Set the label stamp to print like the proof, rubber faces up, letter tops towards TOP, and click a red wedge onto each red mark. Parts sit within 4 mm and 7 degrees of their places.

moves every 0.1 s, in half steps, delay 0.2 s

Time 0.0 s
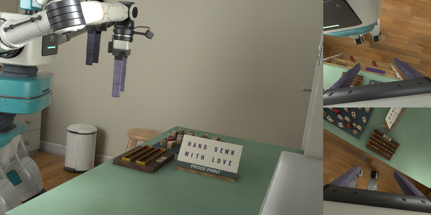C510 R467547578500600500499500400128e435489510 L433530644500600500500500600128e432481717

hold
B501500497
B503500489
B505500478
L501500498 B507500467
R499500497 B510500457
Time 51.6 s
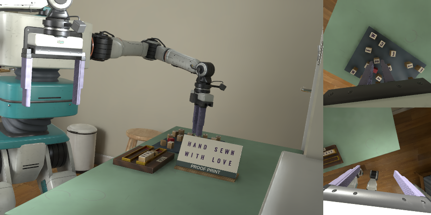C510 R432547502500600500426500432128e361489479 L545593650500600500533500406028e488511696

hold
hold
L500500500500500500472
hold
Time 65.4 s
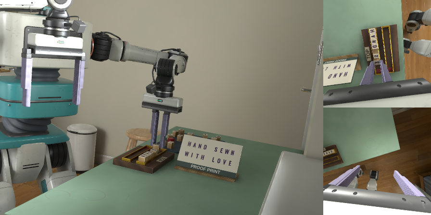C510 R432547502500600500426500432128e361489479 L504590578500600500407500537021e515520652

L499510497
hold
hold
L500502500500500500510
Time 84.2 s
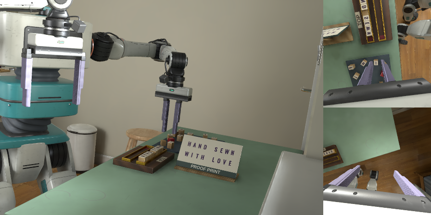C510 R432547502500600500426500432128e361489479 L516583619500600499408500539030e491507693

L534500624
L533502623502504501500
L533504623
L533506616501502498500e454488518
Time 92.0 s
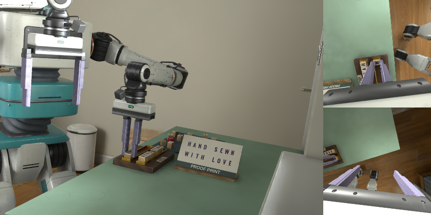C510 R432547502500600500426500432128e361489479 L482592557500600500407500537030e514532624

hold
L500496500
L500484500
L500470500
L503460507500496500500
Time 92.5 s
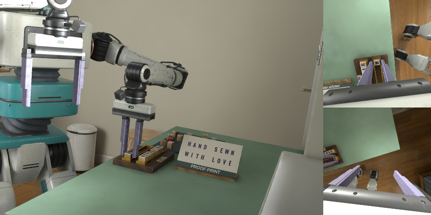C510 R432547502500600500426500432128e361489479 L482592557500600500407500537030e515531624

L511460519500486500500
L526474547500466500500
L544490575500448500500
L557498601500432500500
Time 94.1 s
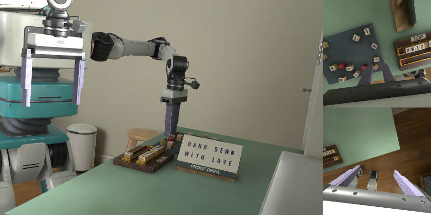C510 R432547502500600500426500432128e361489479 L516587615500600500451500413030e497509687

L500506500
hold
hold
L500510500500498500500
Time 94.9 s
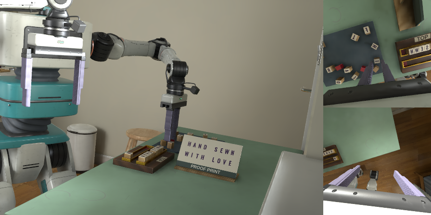C510 R432547502500600500427500432128e361489479 L516592615500600499452500413030e498510687

L500504500501500498500
hold
L500500500500500500470
hold
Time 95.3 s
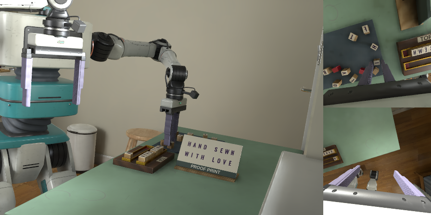C510 R432547502500600500427500432128e361489479 L516595615501600500452500412030e498511686

hold
hold
hold
hold
hold
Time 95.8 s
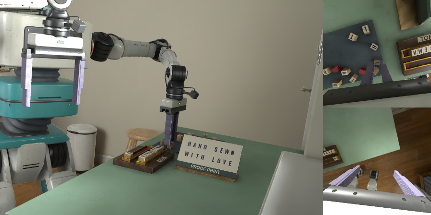C510 R432547502500600500426500432128e361489479 L516595615500600500452500412021e498511686

hold
L500488500
L500474500
L500460500
L497450493500504500500
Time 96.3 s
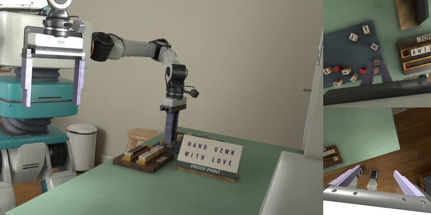C510 R432547502500600500426500432128e361489479 L516592615500600500452500412021e498510687

L487448477502518501500
L474454453502536501500
L454472421500560500500
L438486395500580500500e564544405
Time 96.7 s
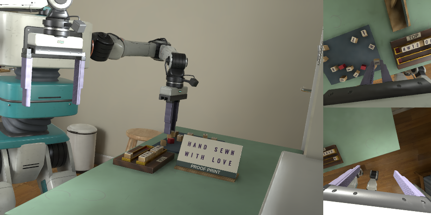C510 R432547502500600500426500432128e361489479 L513582610500600500440500420021e500512684

L429496383500590500500e565546375
L428500377500594500500e556542359
L427504379499594502500
L431504381499590502500
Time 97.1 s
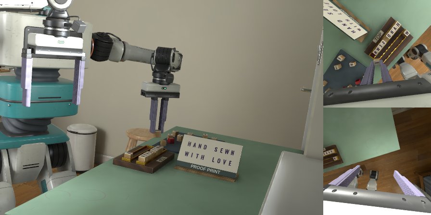C510 R432547502500600500426500432128e361489479 L498580585501600501403501475021e514522657

L440508402499576502500
L457510428497556501500
L476512460497532501500
L490512483499514502500
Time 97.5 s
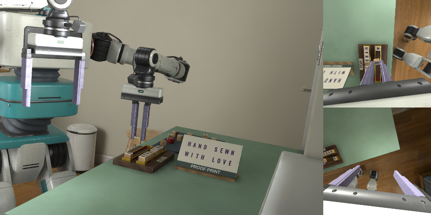C510 R432547502500600500426500432128e361489479 L485582564500600501405500532021e516527631

L498514496
L500512500
L500508500
L500506500
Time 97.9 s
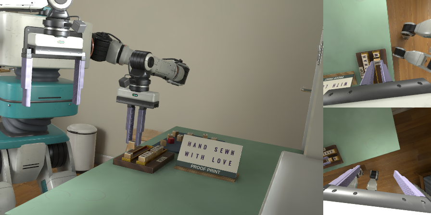C510 R432547502500600500427500432128e361489479 L484584562500600500407500538021e516529629

hold
L500500500
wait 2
L500506500
L499514502498500499500
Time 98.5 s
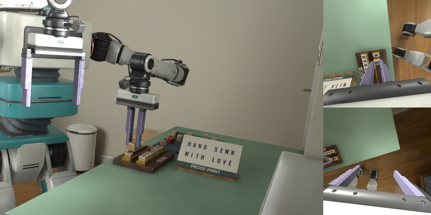C510 R432547502500600500426500432128e361489479 L484585562500600500407500538021e516529629

L499522502
L498524499
L499520497
L499516497
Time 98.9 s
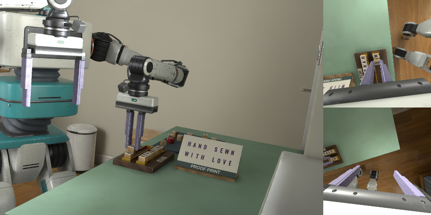C510 R432547502500600500426500432128e361489479 L484589562500600500407500538021e515531630

L499514497
L499510497
hold
L498502499
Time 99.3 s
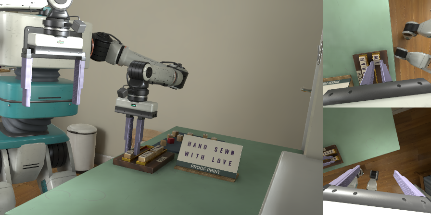C510 R432547502500600500426500432128e361489479 L484592561500600500407500538021e515532629

hold
hold
L500500500500500500510
L500500500500500500509
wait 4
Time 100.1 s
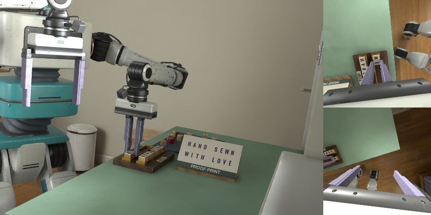C510 R432547502500600500426500432128e361489479 L484592561500600500407500538030e515532629

L500492500
L500478500
L502466501500498500500
L506458506500492500500
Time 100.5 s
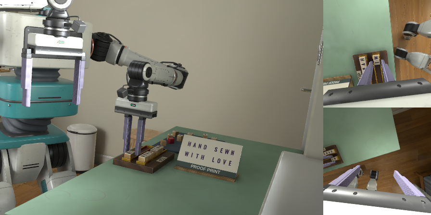C510 R432547502500600500426500432128e361489479 L484590561500600499407500538030e515531629

L519464518500478500500
L539482536502458501500
L557496551500438500500
L568500560500424500500
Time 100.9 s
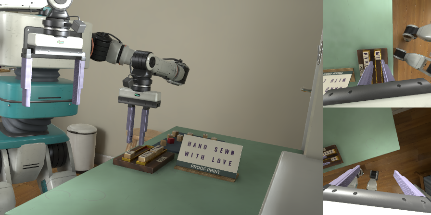C510 R432547502500600500426500432128e361489479 L488583565500600500402500520030e516528634

L574500566500418500500
L575500567500416500500
L575500567500414500500
L577500569500414500500
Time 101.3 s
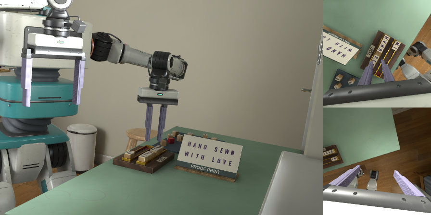C510 R432547502500600500426500432128e361489479 L502583577500600499405500468030e515526649

L577500569500416500500
L575500567503416499500
L574500566503416499500
L575500567500416500500
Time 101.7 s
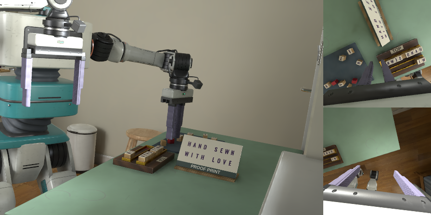C510 R432547502500600500426500432128e361489479 L521583594500600500452500412030e509520668

L575502567498416499500
L574504566501418498500
L567506557501428498500
L552512545500442500500
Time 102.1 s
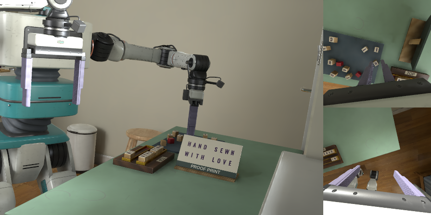C510 R432547502500600500426500432128e361489479 L538583609500600500515500401030e505516677

L534514532501462498500
L516516516501482498500
L507516504
L501516498
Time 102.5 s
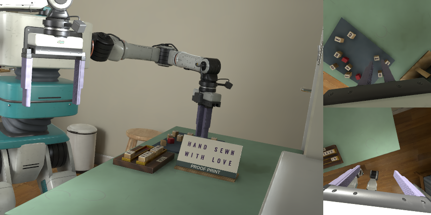C510 R432547502500600500426500432128e361489479 L546586616500600500545500411030e504516679

L499514497500500500500
L498510499
hold
hold
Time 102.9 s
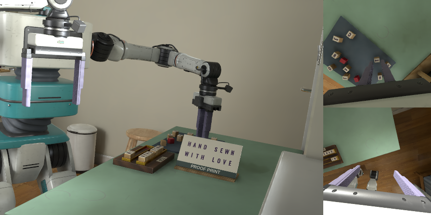C510 R432547502500600500426500432128e361489479 L546589616500600500545500411030e504516678

hold
L500510500
L500520500500498500500
L500526500
L502526501
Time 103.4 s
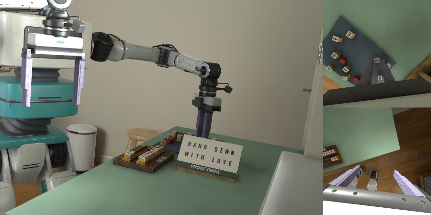C510 R432547502500600500426500432128e361489479 L546590616500600500545500411030e504516678

hold
L500504500
hold
L500500500500500500470
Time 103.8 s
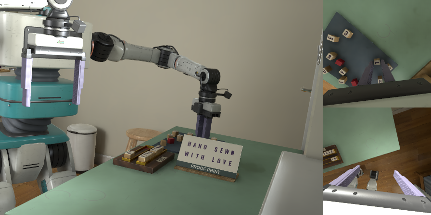C510 R432547502500600500427500432128e361489479 L546595616500600500546500411030e504517678

L500502500
hold
hold
hold
hold
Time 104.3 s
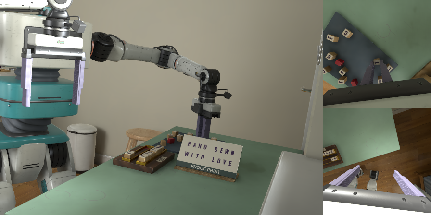C510 R432547502500600500426500432128e361489479 L546595616500600500546500411021e504517678

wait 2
L500488500
L500474500
L500458500
L497448498500504500500
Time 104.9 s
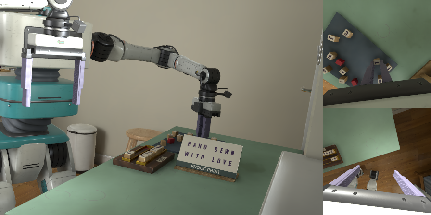C510 R432547502500600500426500432128e361489479 L546593616500600500546500411021e504517678

L485448487500518500500
L471454475500534500500
L451472458502556501500
L434486444502576501500e515502481
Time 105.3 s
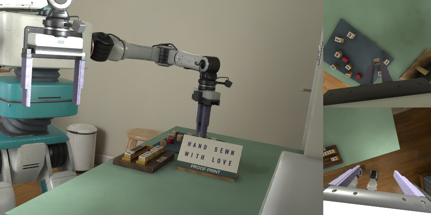C510 R432547502500600500426500432128e361489479 L543582614501600500533500406021e504515678

L426496438500586500500
L424500434499590502500
L421502435501592503500
L421500435500592500500
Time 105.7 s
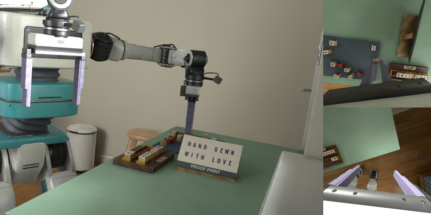C510 R432547502500600500426500432128e361489479 L527580600501600500471500404021e508517673

L421500435500590500500
L422500433499590502500
L422502433501590503500
L421502435500590500500e519518421
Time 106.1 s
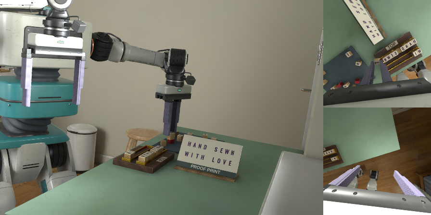C510 R432547502500600500426500432128e361489479 L510580586501600500416501446021e513522660

L423502436500590500500e516514419
L426504438499586502500e510516417
L438508449499570502500e503516427
L455510463500552500500e501510448
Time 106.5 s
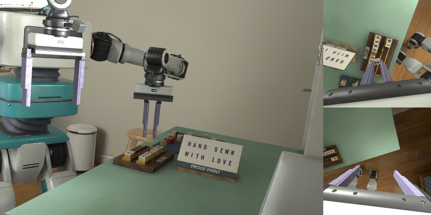C510 R432547502500600500426500432128e361489479 L492580571501600500401501512021e516526641

L476512479499530502500
L489512491499512502500
L497512498
L500512500500500500500
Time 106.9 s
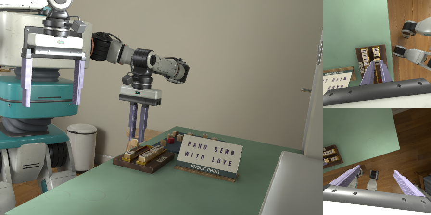C510 R432547502500600500427500432128e361489479 L486583566500600500407500538021e516528634

L500510500
hold
L500502500
hold
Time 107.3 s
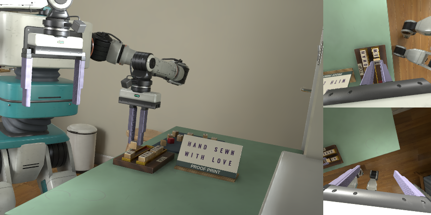C510 R432547502500600500426500432128e361489479 L486585566500600500407500538021e516529634

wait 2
L502508501
L503516499
L501520498
L498522499
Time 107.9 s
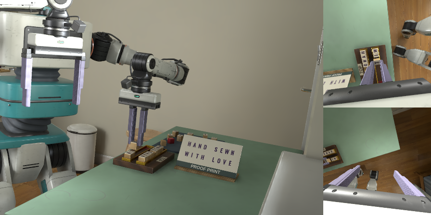C510 R432547502500600500426500432128e361489479 L486586566500600500407500538021e516530634

L499520497
L499518497
L498514496
L499510497
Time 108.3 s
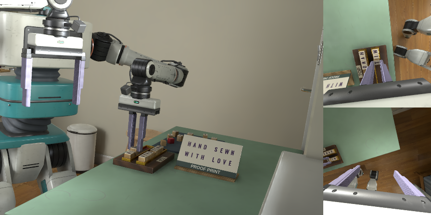C510 R432547502500600500426500432128e361489479 L486591566500600500407500538021e515531634

L501504498
hold
hold
L500502500500500500510
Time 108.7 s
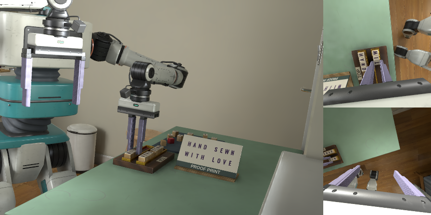C510 R432547502500600500426500432128e361489479 L486592565500600500407500538021e515532634

L500502500500500500509
hold
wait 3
L500492500
L500478500
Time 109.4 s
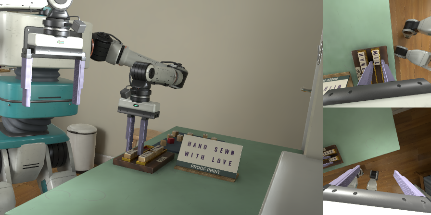C510 R432547502500600500426500432128e361489479 L486593565500600500407500538030e515532634

L503464502
L507456507500496500500
L523464523500488500500
L546482546500478500500
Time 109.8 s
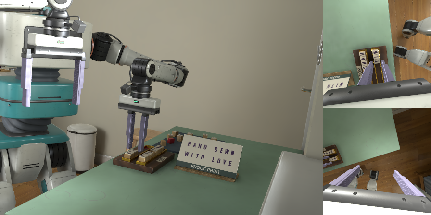C510 R432547502500600500426500432128e361489479 L486587566500600500407500537030e516529634

L566496566500466500500
L580500582500458500500
L588500588500456500500
L590500589502454501500
